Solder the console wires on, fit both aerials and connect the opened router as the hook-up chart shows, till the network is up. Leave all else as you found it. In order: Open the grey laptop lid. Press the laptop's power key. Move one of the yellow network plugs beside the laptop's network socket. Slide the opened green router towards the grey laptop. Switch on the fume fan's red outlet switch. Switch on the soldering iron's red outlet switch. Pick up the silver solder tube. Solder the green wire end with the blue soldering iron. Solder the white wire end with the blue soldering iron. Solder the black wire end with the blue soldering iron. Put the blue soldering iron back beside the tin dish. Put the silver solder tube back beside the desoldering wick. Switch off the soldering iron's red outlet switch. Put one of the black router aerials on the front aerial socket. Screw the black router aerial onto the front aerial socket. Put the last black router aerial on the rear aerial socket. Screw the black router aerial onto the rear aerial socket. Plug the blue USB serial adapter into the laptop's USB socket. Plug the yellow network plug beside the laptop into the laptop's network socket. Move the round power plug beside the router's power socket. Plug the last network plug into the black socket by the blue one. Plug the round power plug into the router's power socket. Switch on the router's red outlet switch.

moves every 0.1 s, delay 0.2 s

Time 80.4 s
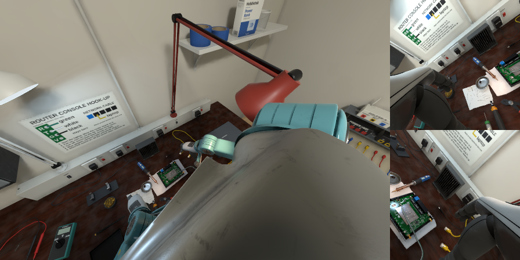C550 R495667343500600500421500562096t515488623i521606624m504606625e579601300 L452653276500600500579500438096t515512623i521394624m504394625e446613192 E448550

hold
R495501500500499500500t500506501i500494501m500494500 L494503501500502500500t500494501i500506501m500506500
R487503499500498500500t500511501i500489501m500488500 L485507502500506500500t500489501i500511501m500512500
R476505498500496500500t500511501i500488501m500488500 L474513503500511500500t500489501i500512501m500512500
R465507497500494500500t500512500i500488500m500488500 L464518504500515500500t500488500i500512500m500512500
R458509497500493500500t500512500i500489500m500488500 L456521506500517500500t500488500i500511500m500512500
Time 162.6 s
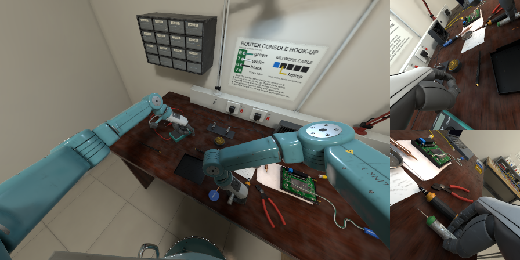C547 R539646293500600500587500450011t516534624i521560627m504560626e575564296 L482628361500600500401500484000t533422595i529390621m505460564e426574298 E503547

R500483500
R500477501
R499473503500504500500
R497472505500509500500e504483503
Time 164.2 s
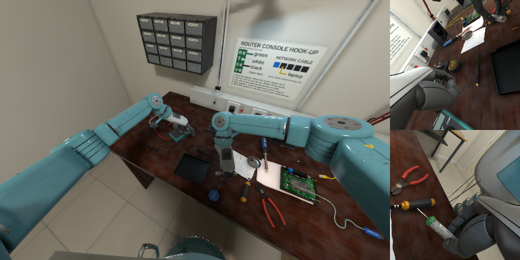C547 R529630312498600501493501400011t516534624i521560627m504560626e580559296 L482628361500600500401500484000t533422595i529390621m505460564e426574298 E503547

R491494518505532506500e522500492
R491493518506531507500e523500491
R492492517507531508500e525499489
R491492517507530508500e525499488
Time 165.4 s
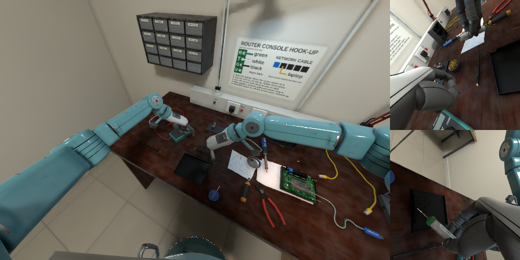C547 R517620335492591541401498485011t516534624i521560627m504560626e603556285 L481628361500600500401500484000t533422595i529390621m505460564e426574298 E503547

R491492512508523507500e497544486
R494493512508521506500e493539488
R495494509506517505500
R498497505504510503500
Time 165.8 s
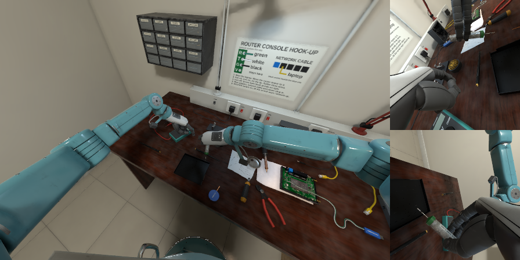C547 R513616340498585553402487517011t516534624i521560627m504560626e602570281 L482628361500600500401500484000t533422595i529390621m505460564e426574298 E503547

hold
R500500500
hold
hold
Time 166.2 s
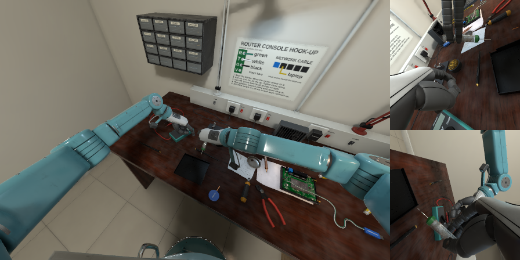C547 R513615342501582557406482528011t516534624i521560627m504560626e601574280 L482628362500600500401500484000t533422595i529390621m505460564e426574298 E503547

hold
B501494493
B502483480
B502471465
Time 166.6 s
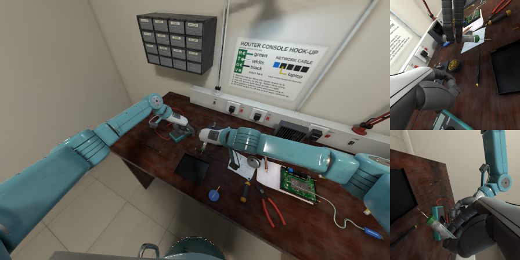C547 R513615342502582557406482528011t516534624i521560627m504560626e602574279 L482628362500600500401500484000t533422595i529390621m505460564e427574299 E503547

B503459452
B503450441
B503445434
B503443432
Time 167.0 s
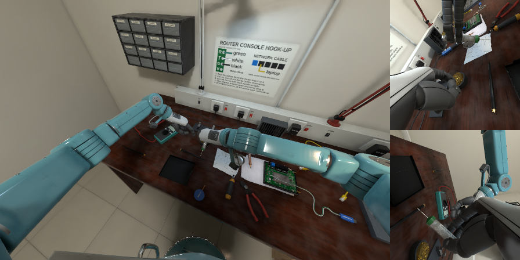C546 R524613343505582557407483533011t516534624i521560627m504560626e614572274 L494626364500600500401500489000t533422595i529390621m505460564e441572305 E503547

B504445434
B503450440
B503458449
B502468461
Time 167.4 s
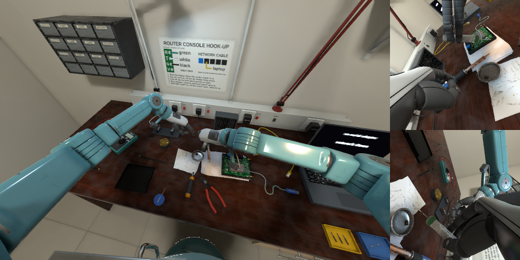C546 R527611347505582557408482534011t516534624i521560627m504560626e614570275 L497625368500600499400500491000t533422595i529390621m505460564e442570310 E503547

B502480476
B501493491
hold
hold
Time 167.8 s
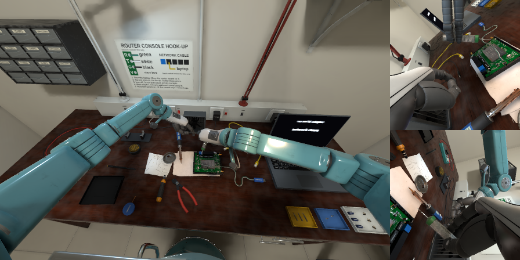C547 R515613343502582557406482528011t516534624i521560627m504560626e602572280 L484627362499600500401499485000t533422595i529390621m505460564e427573299 E503547

hold
hold
hold
hold
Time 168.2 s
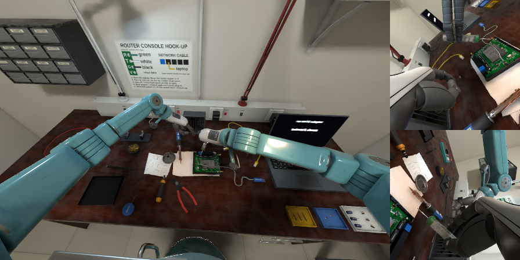C546 R515609341502582557406482528011t516534624i521560627m504560626e603568279 L484623361500600500401500485000t533422595i529390621m505460564e428569298 E503547

hold
hold
hold
hold
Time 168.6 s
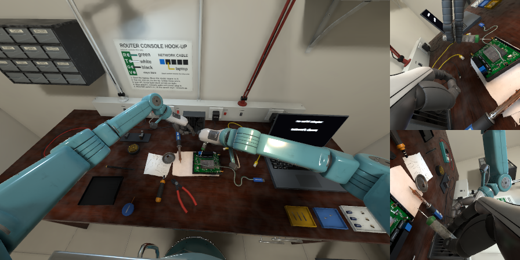C547 R513613343502582557406482528011t516534624i521560627m504560626e601572280 L482627362500600500401500484000t533422595i529390621m505460564e426573299 E503547

hold
hold
hold
hold
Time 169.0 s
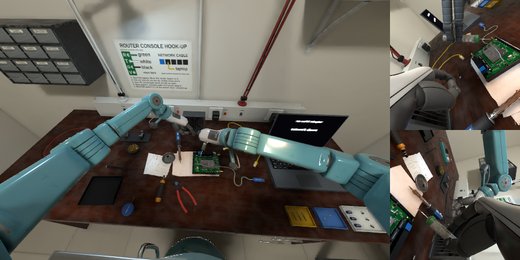C547 R513613343502582557406482528011t516534624i521560627m504560626e601572280 L482627362500600500401500484000t533422595i529390621m505460564e426573299 E503547

hold
hold
hold
hold
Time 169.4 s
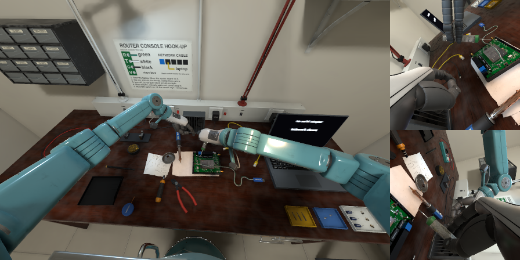C547 R513613343502582557406482528011t516534624i521560627m504560626e601572280 L482627362500600500401500484000t533422595i529390621m505460564e426573299 E503547

hold
hold
hold
hold
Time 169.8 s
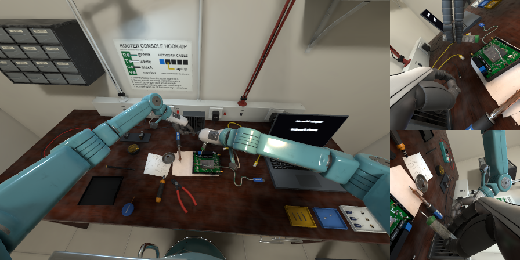C547 R513613343502582557406482528011t516534624i521560627m504560626e601572280 L482627362500600500401500484000t533422595i529390621m505460564e426573299 E503547

hold
hold
R500502500
R500509500
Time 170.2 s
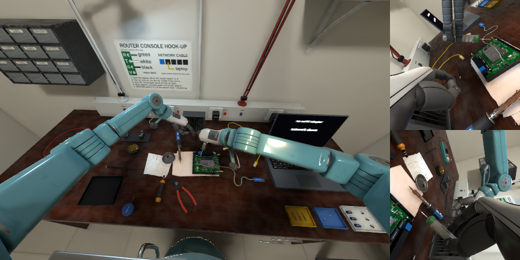C547 R513613343502582557406482528011t516534624i521560627m504560626e601572280 L482627362500600500401500484000t533422595i529390621m505460564e426573299 E503547

R499518500
R499525501
R500527501
R500525501
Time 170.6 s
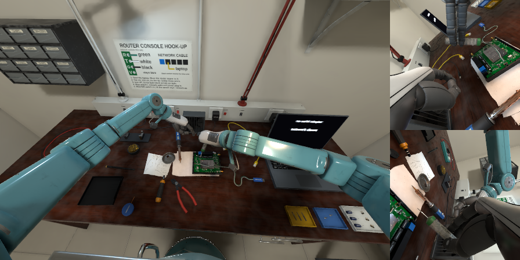C547 R513619343502582557406482528011t516534624i521560627m504560626e600576279 L482627362500600500401500484000t533422595i529390621m505460564e426573299 E503547

R499520500
R499511500
R500504500
hold
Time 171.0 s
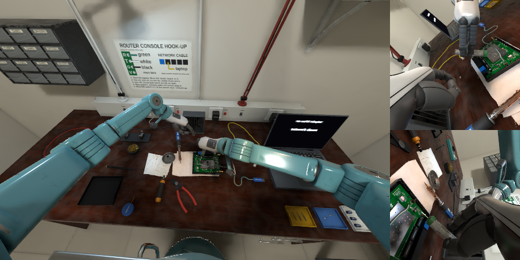C547 R512628343502582557406482528011t516534624i521560627m504560626e598580277 L482627362500600500401500484000t533422595i529390621m505460564e426573299 E503547

hold
hold
hold
hold
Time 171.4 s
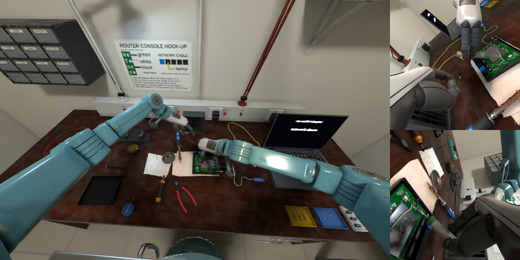C547 R513629343501582557406482528011t516534624i521560627m504560626e598580277 L482627362500600500401500484000t533422595i529390621m505460564e426573299 E503547

hold
hold
hold
hold
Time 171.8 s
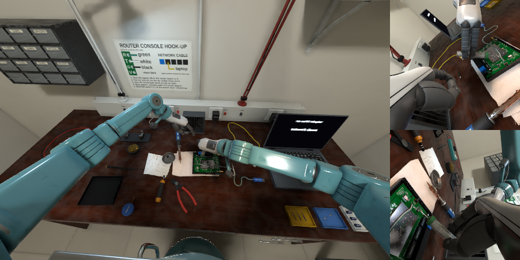C547 R513629343502582557406482528011t516534624i521560627m504560626e598580277 L482627362500600500401500484000t533422595i529390621m505460564e426573299 E503547

hold
hold
hold
hold
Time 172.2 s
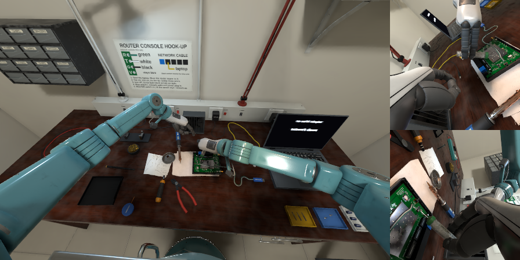C547 R513629343502582557406482528011t516534624i521560627m504560626e598580277 L482627362500600500401500484000t533422595i529390621m505460564e426573299 E503547

hold
hold
hold
hold
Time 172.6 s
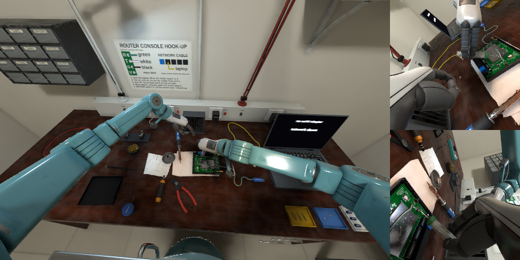C547 R513629343502582557406482528011t516534624i521560627m504560626e598580277 L482627362500600500401500484000t533422595i529390621m505460564e426573299 E503547

hold
hold
hold
hold
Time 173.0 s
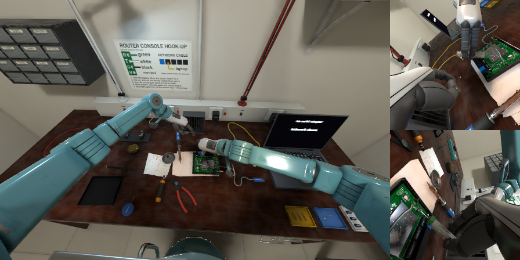C547 R513629343502582557406482528011t516534624i521560627m504560626e598580277 L482627362500600500401500484000t533422595i529390621m505460564e426573299 E503547

hold
hold
hold
hold
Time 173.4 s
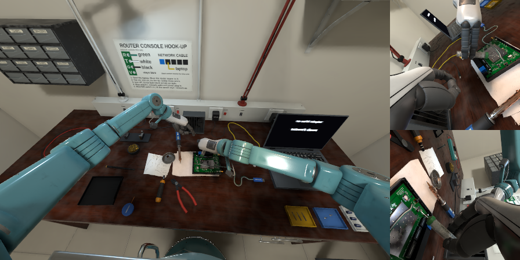C547 R513629343502582557406482528011t516534624i521560627m504560626e598580277 L482627362500600500401500484000t533422595i529390621m505460564e426573299 E503547

hold
hold
hold
hold
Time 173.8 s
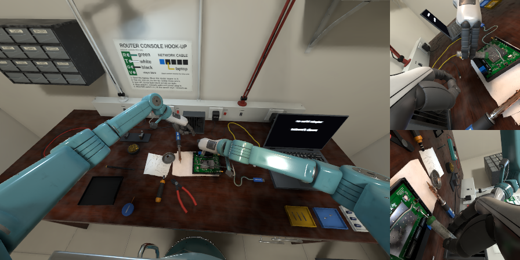C547 R513629343502582557406482528011t516534624i521560627m504560626e598580277 L482627362500600500401500484000t533422595i529390621m505460564e426573299 E503547

hold
hold
hold
Lt500502502m500500501
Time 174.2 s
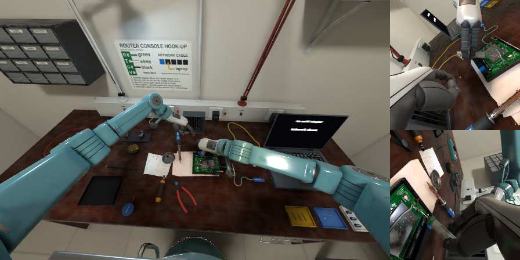C547 R513629343502582557406482528011t516534624i521560627m504560626e598580277 L482627362500600500401500484000t533422595i529390621m505460564e426573299 E503547

Lt498518517i498501502m500502514
Lt493548531i497503503m500487544
Lt487574528i496504503m501453558
Lt486569514i496504502m501441546
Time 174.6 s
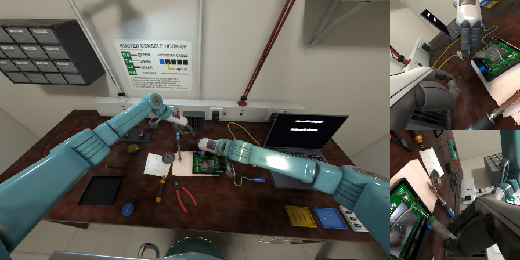C547 R513629343502582557406482528011t516534624i521560627m504560626e598580277 L482627362500600500401500484000t532430604i528389622m505462572e426573299 E503547

Lt488550499i498502501m501449520
Lt493525495m501471502
Lm500485499
hold
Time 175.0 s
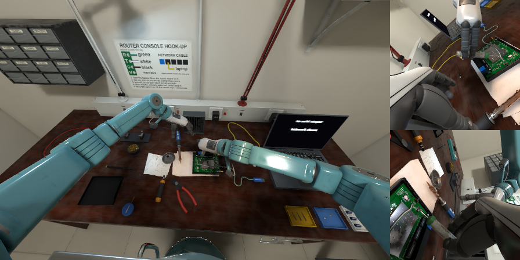C547 R513629343502582557406482528011t516534624i521560627m504560626e598580277 L482627362500600500401500484091t517505625i524394624m506405626e426573299 E503547

Lm500496500
Lt500494501i500503501m500503500
L498503500t500488501i500508501m500509500
L497506500t500485501i500512501m500512500
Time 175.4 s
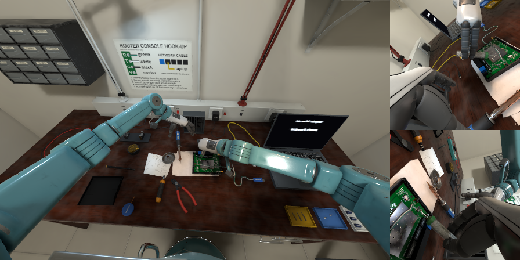C547 R513629343502582557406482528011t516534624i521560627m504560626e598580277 L482627362500600500401500484096t515512623i524395624m506394625e426573299 E503547

L496508501t500487500m500512500
L496508501t500488500m500512500
L496508501t500487500i500506499m500512500
L496508501t500492500i500509499m500512500
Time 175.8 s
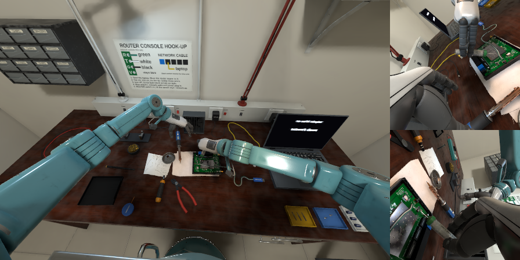C547 R513629343502582557406482528011t516534624i521560627m504560626e598580277 L480629362500600500401500484073t515496624i524408626m506407625e426574298 E503547

L495508501t500494500i500510500m500511500
L495508500t500497500i500511500m500505500
L496508500t500497500i500505500m500504500
L496508501i500505500
